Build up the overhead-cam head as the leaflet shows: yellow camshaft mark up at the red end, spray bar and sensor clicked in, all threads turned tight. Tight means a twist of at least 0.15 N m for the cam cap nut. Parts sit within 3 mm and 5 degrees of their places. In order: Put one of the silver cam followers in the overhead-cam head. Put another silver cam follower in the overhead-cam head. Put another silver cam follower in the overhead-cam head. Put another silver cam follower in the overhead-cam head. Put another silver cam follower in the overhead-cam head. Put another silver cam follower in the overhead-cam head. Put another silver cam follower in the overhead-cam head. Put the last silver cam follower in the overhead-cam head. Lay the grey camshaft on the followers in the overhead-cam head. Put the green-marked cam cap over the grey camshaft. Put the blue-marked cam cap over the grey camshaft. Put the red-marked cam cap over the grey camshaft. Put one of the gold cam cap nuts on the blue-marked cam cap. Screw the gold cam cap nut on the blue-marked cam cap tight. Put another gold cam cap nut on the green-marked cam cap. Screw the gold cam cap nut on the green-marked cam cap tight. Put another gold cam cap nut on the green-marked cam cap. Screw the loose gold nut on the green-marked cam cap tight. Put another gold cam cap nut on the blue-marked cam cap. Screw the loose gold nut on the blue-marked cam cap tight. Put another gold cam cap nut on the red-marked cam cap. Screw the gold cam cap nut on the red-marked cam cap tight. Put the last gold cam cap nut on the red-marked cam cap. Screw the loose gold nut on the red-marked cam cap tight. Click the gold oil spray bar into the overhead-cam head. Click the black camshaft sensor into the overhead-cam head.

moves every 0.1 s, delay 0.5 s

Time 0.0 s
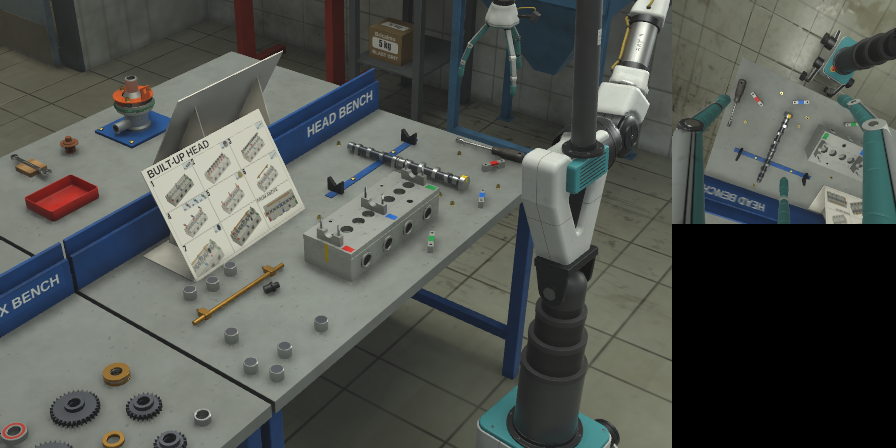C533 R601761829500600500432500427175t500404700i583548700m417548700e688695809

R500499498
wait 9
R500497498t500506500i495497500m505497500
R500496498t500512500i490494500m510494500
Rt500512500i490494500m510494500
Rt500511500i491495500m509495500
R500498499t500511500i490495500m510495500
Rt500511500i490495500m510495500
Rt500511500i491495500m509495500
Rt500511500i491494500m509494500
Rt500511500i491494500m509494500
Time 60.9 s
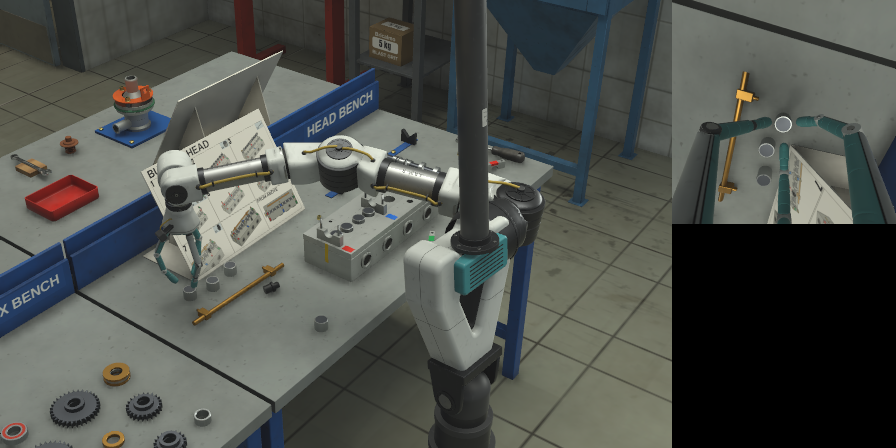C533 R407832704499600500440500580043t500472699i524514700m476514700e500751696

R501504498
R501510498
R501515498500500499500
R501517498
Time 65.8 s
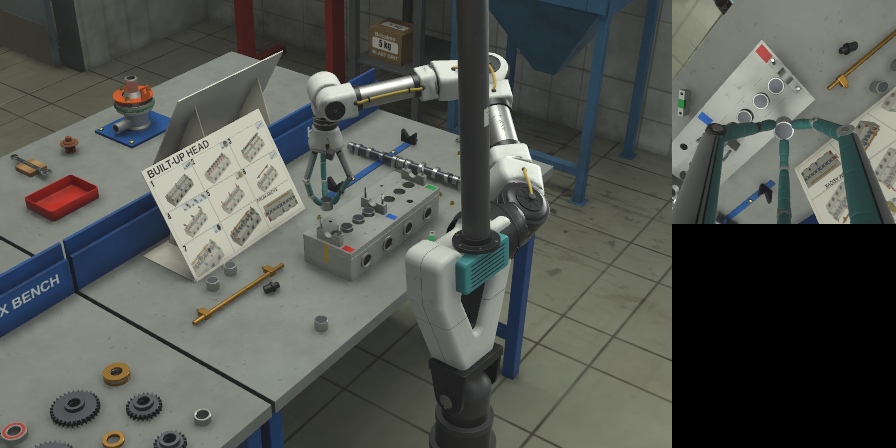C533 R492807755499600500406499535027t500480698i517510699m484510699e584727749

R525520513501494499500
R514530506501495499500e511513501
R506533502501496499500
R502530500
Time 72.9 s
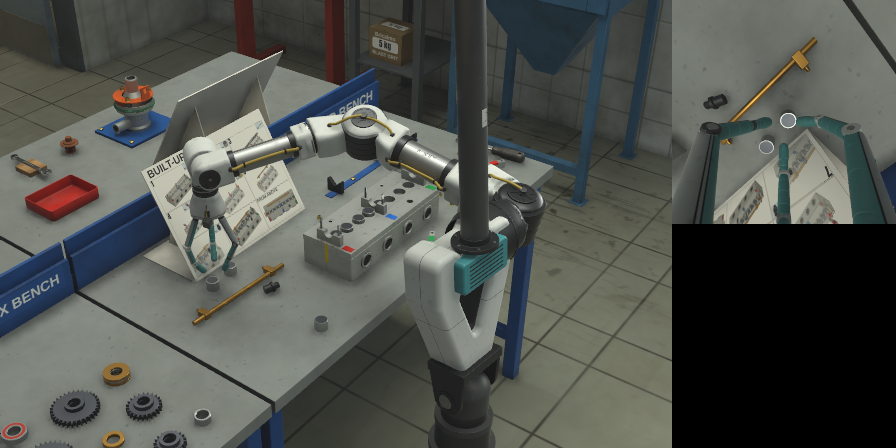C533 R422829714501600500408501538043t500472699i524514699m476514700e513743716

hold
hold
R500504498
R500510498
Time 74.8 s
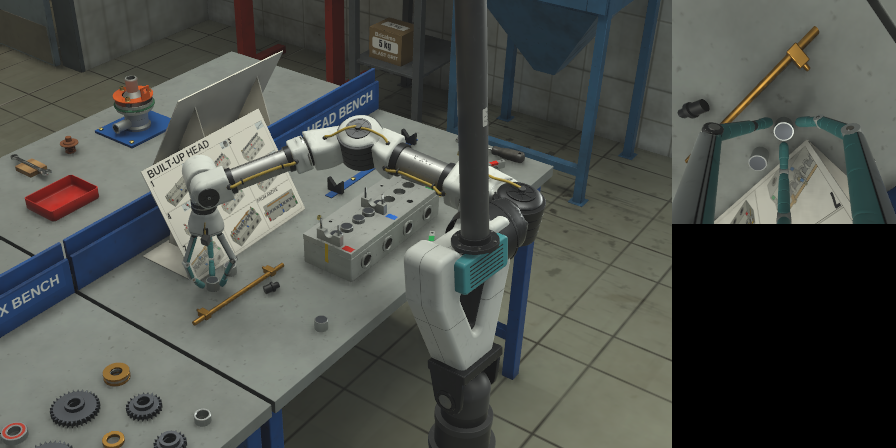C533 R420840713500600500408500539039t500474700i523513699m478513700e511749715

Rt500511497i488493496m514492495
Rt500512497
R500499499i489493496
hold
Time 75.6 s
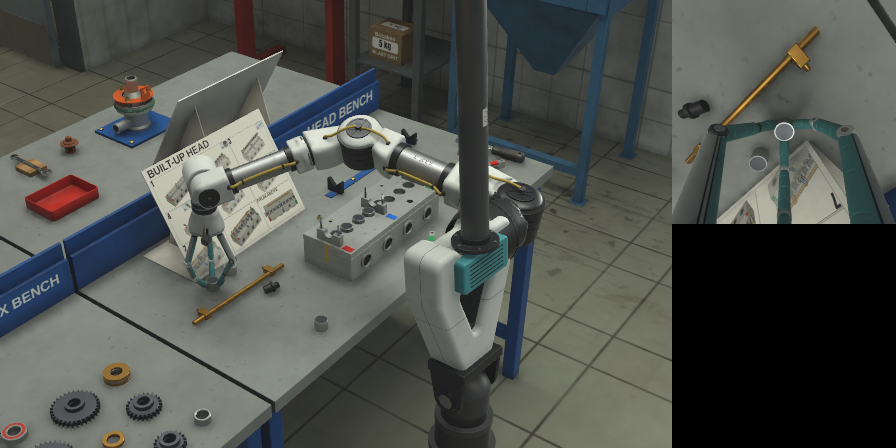C533 R420840713500600500408500539027t500481699i517511700m483511700e511748715

R507483502
R517475508500502500500
R528472515500503500500e526477524
R541470524500504500500i488492495m513491495e537472533
R552470530500505500500t500512496i486491494m515490494e546471538
R560470535500506500500t500514496i484490494m517489493
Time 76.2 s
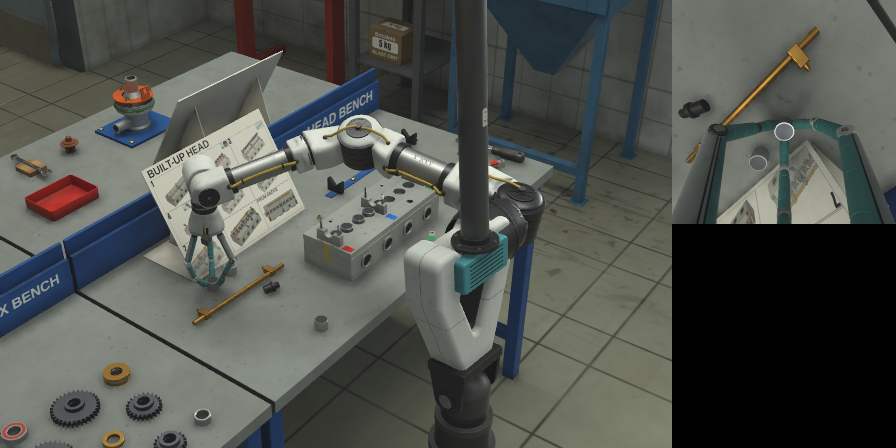C533 R420839713500600500408500539027t500481699i518510699m483510700e511748715

R565470537499506500500m518488493e562474539
R567471539499507499500e563478535
R569471539499507499500i483490494e566480531
R569473539500508499500m517488493e566484527
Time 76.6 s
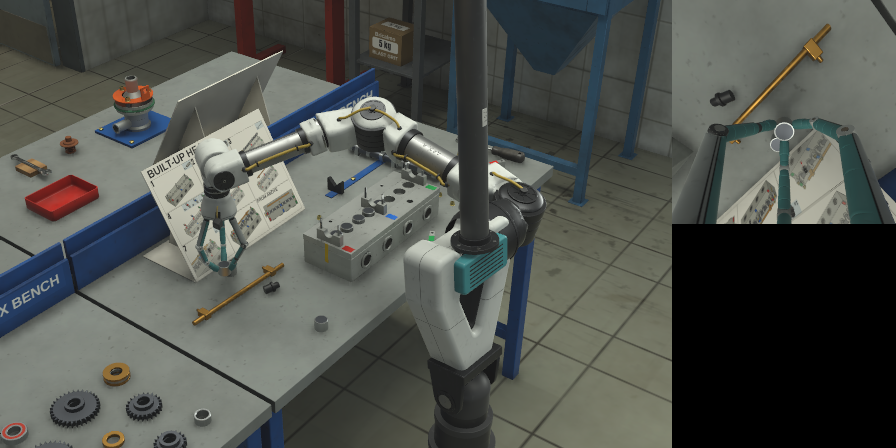C533 R429831719500600501409499542027t500481699i517510699m483510700e518741722

R569472539500508499500e568486523
R569472539500508499500e568489519
R569472539500508499500e567492515
R569473540500508499500e566496512
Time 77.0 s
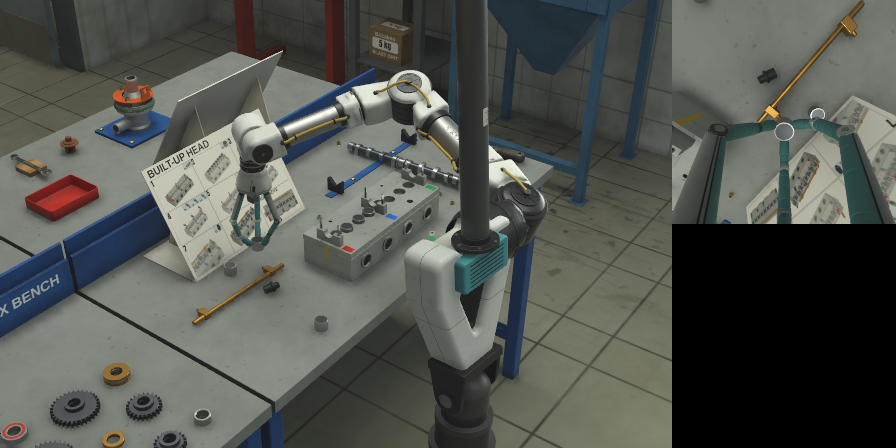C533 R450822732499600500412499548027t500481699i517510699m483510700e538731736

R569473540500508499500e564497508
R568472540500508499500e564500505
R568472539500508499500e563503502
R569475539500508499500e560506500
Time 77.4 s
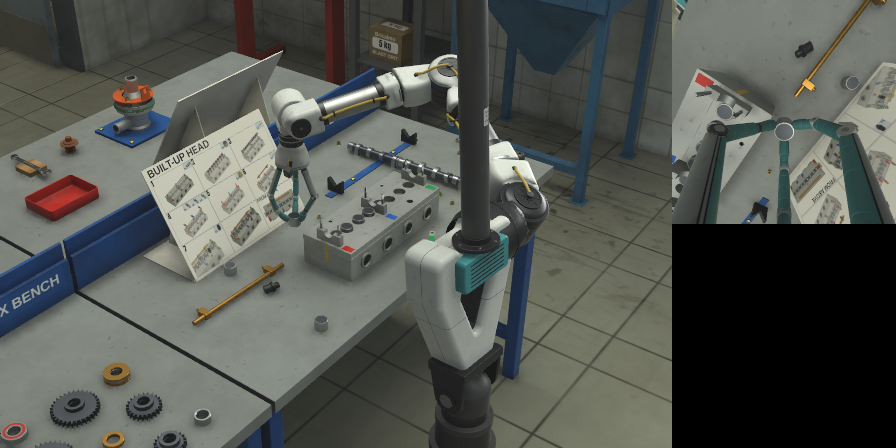C533 R472813746499600500417499556027t500481699i517510699m483510700e561726744

R568479539500507499500e557509498
R566488538500507499500
R561498535500506499500
R550513529500505499500i484489494
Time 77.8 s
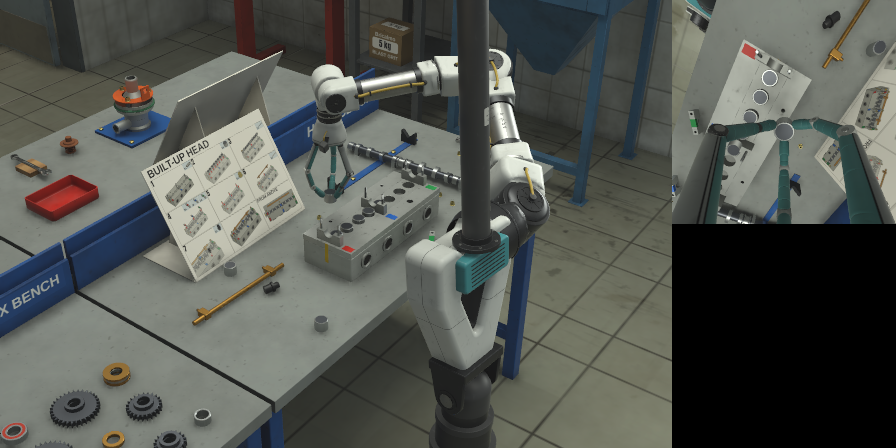C533 R491806758499600500422499562027t500481699i517510699m483510700e583724748

R539526521500504499500
R525533513501503499500
R514535506501503499500e511515501
R506530502
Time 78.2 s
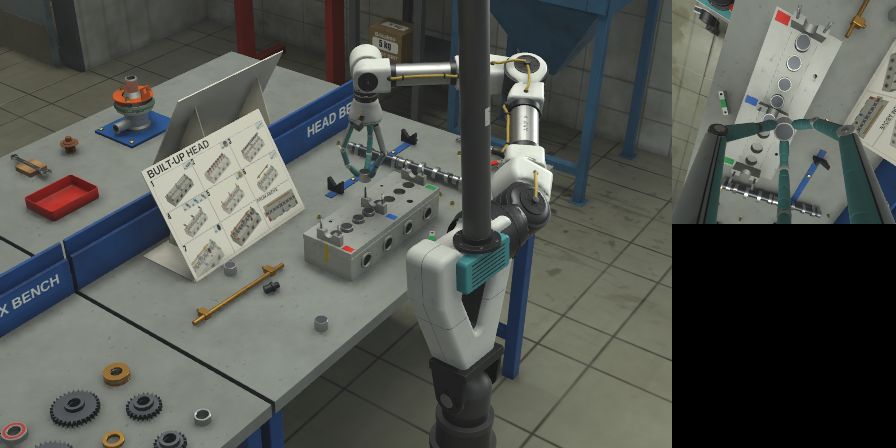C533 R513799772499600500427499569027t500481699i517510699m483510700e603727748

R502524500
R501515499
hold
R500501498
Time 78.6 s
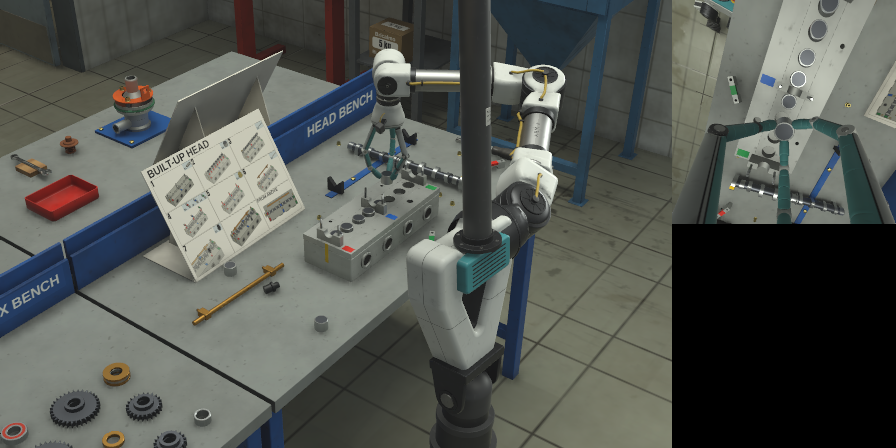C533 R528807781500600500431500572027t500481699i517510699m483510700e614734748

hold
hold
hold
R500503499
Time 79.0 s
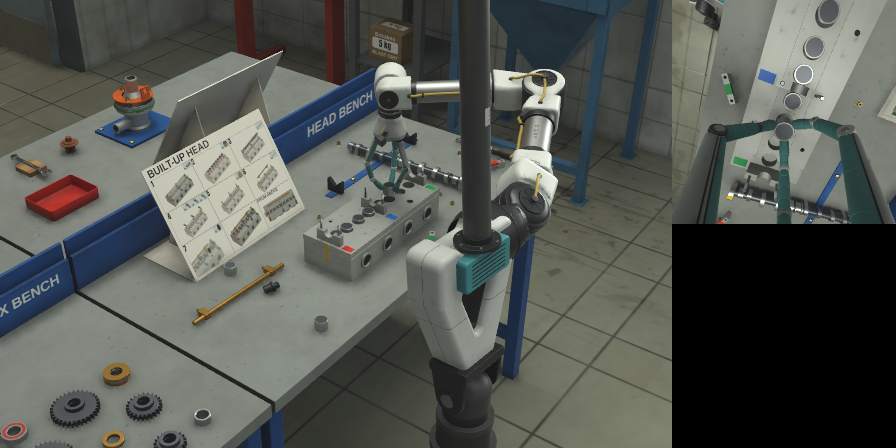C533 R529815781501600500432500573027t500481699i517510699m483510699e615737748

R500508499500500501500
R500512499
R500514498
R500513498
R500510498
hold
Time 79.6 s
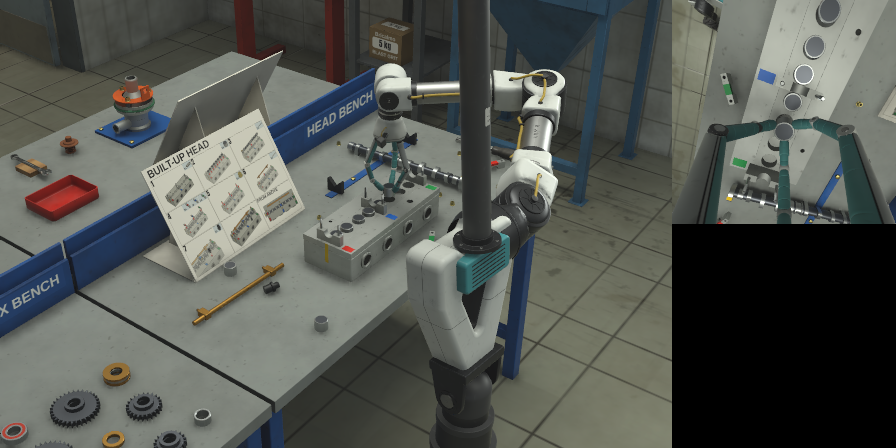C533 R529815781501600500432500573027t500481699i517510699m483510699e615737748

R500502498
hold
hold
hold
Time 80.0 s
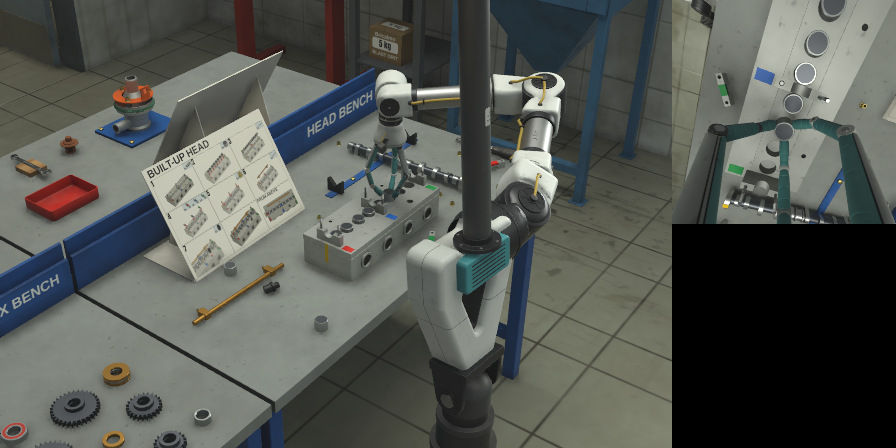C533 R529820781500600500432500573027t500481699i517510699m483510699e615739749

Rt500510497i488492495m513491495
Rt500503499i496497499m505497499
Rt500499500i501500500m499500500
Rt500499500i501501500m499501500
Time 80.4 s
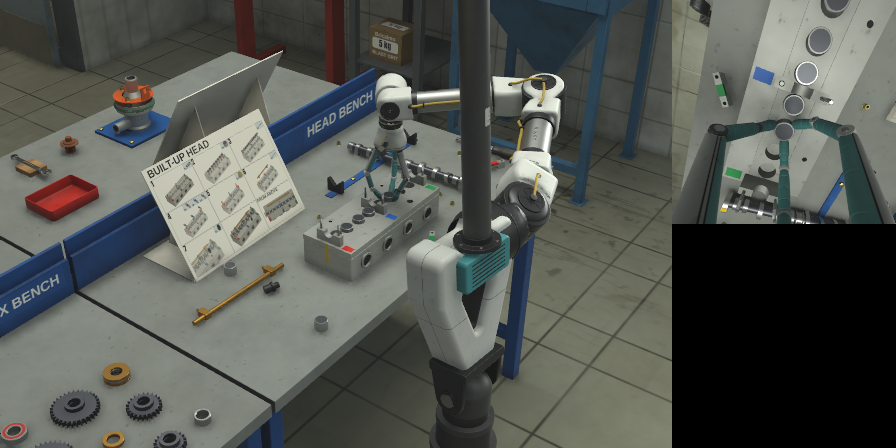C533 R529822781500600500432500573027t500481699i517510699m483510699e615740749

Rt500499500i501501500m498501500
Rt500498500i502501500
Rt500496500i503502500m497502500
Rm497502500
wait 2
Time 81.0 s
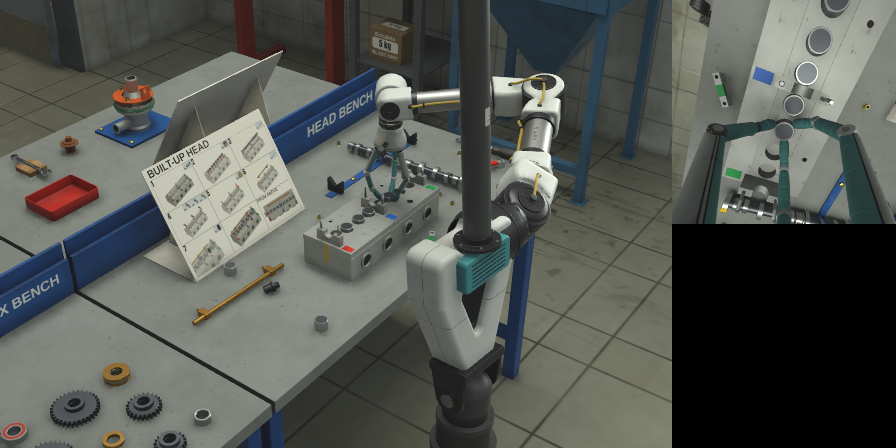C533 R529822781500600500432500573030t500479699i519511699m482511700e615740749

R500498499t500498500i502501500m498501499
R500491499
R499482498500499500500t500498500
R498470495500496500500m499500500e499490498
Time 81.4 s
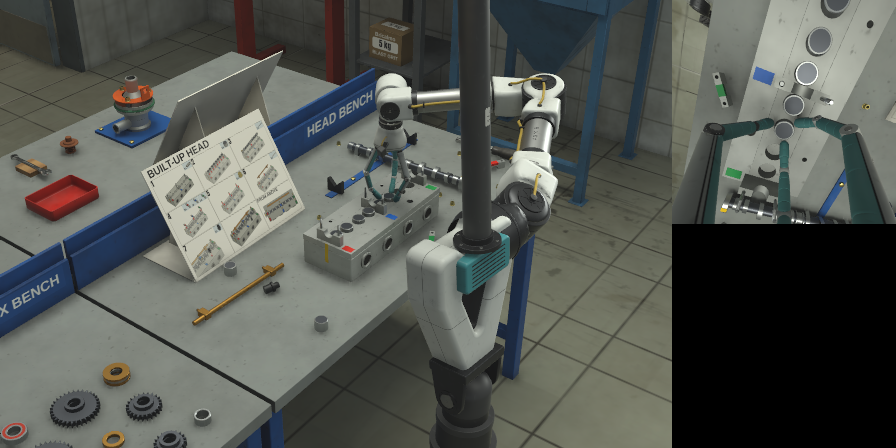C533 R529822781500600500432500573037t500475699i522513699m479513700e615740749

R496461489500493500500e499487497
R491455478500489500500e498483496
R486456464500486500500
R480465449500484500500
R475475437500481499500
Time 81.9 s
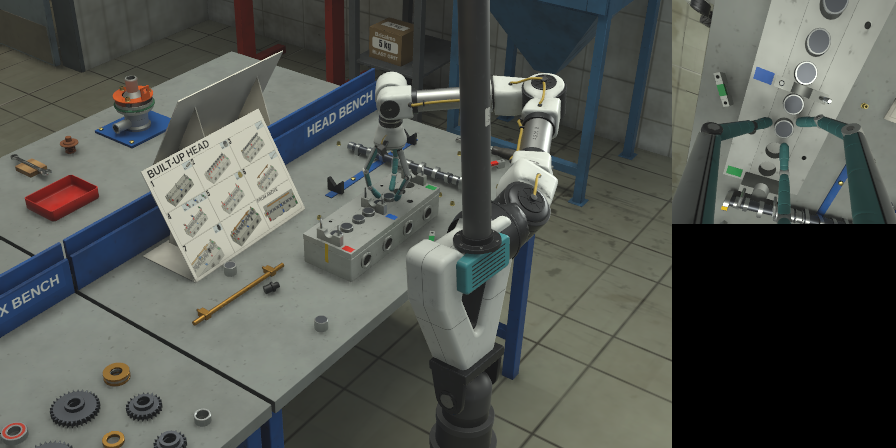C533 R529820781500600500432500573042t500473700i524514699m476514699e615739749

R472488428499479499500e483485500
R470496425499477500500e479484500
R470503424499477500500
R470505424499476500500
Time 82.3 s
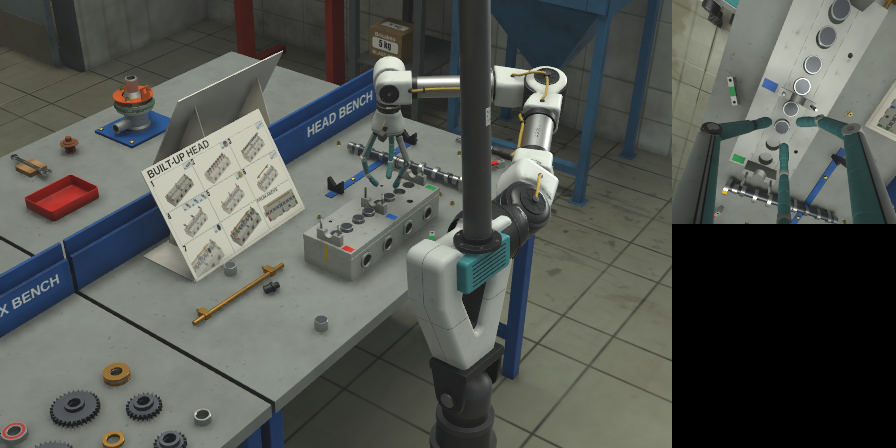C533 R526808776499600500425499566043t500472700i524514699m476514699e615734748

R470507424499475500500
R470508424499475500500e461486500
R470508423499475500500e456484498
R470508424499475500500e452484496
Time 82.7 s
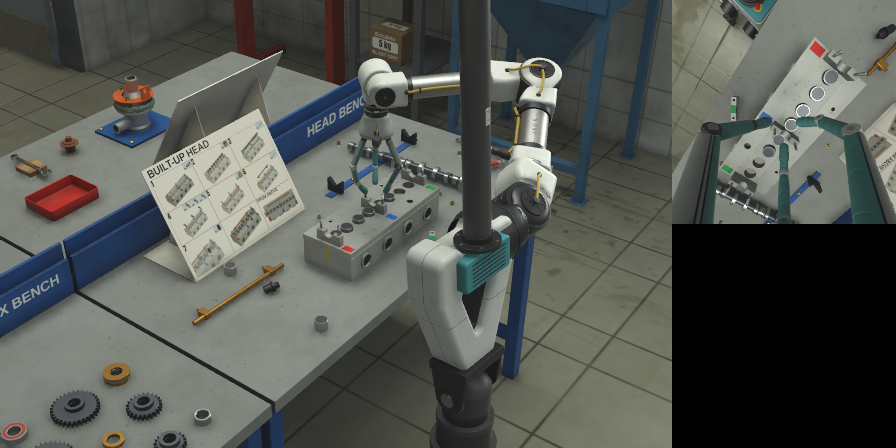C533 R519802758500600500414500550043t500472700i524514699m476514699e610729747

R470508424499475501500e448487494
R471509424499476501500e444490492
R471513425499477501500e441493490
R472517428499478500500e438496487
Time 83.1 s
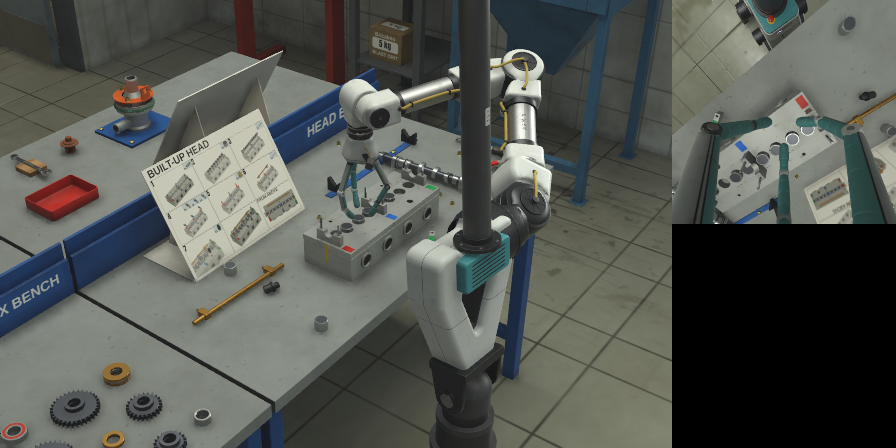C533 R510804734500600500403500525043t500472700i524514699m476514699e598724747

R475524435499479500500
R478529443499481500500
R483534454499484501500
R487536464499487501500
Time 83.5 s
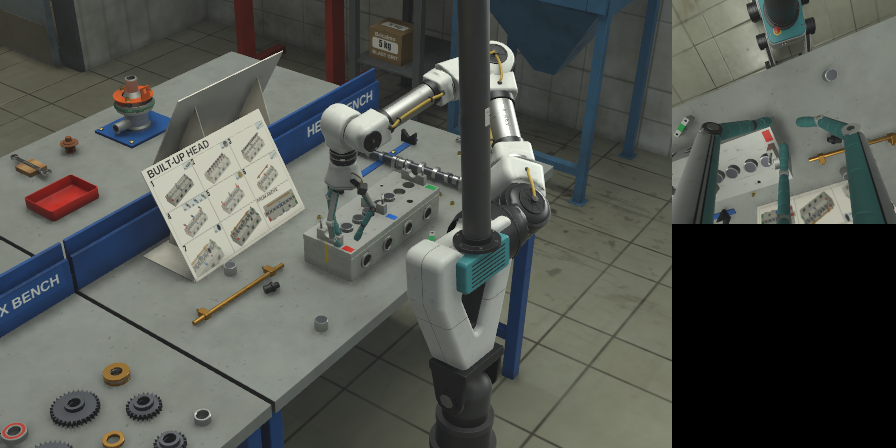C533 R499807706500600500400500494043t500472700i524514699m476514699e580718745

R492537475500490501500e471517496
R495535484500491501500
R497530491
R498523495500495501500
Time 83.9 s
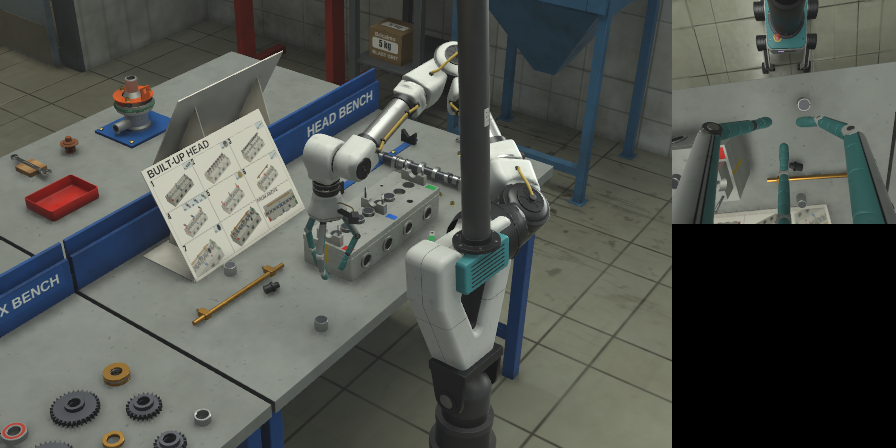C533 R491814685501600500404501471043t500472700i524514699m476514699e559717740

R499514498
R500507498
R500502498500500500500
hold
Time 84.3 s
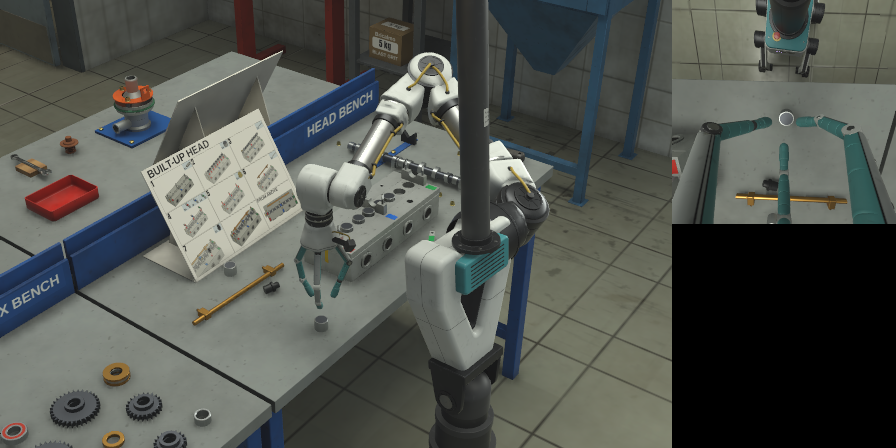C533 R487826675500600500409500458043t500472700i524514699m476514699e547722737

R500499499
hold
hold
R500505499
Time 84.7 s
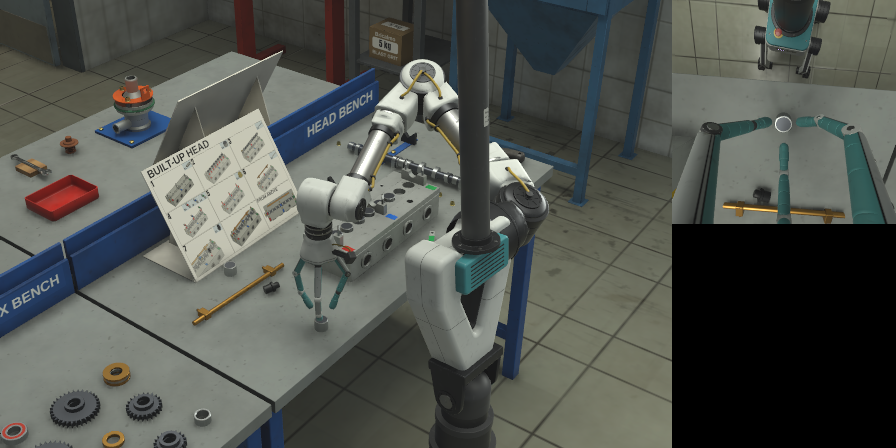C533 R487832674500600500411500454043t500472700i524514699m476514699e544726737

R500511499
R500516499
R500517500
R500515500
R500512499
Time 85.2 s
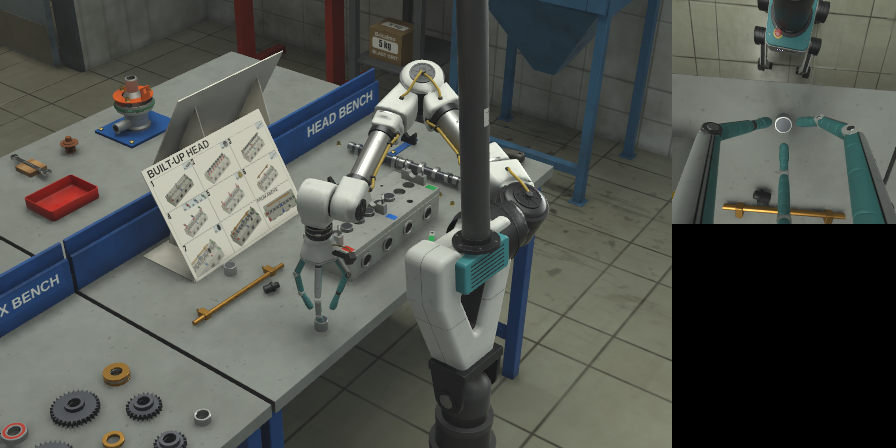C533 R487833674500600500411500455043t500472700i524514699m476514699e544726737

R500507499
hold
hold
Rt500503500i498498500m502499500
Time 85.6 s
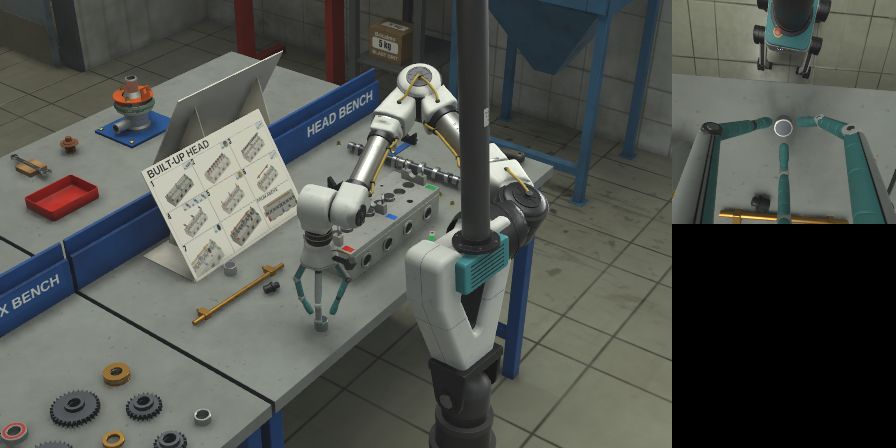C533 R487837675500600500411500455043t500472700i524514699m476514699e543729738

Rt500505500i496497500m504498500
Rt500505500
Rt500505500i496498500m504498500
Rt500505500i496498500m503498500
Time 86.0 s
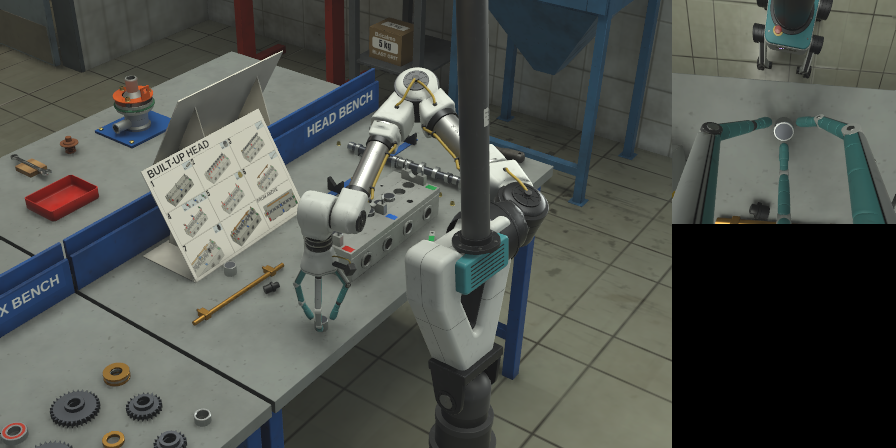C533 R487840675500600500411500455043t500472700i524514699m476514699e542731738

Rt500505500i496498500m503498500
Rt500500499i499500500m504498500
Rt500505498i494496498m506497498
Rt500510497i487492496m512493496
